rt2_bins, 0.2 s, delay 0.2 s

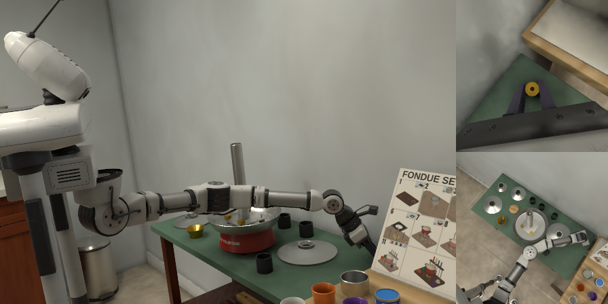R 1029 -10 18, 52 -22 -82, -38 -93 1, 26. Base. Camera 323 -1210 652, 21 96 -19, 96 -24 -11

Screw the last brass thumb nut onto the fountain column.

0 121 137 137 128 128 148 227 128 128 128
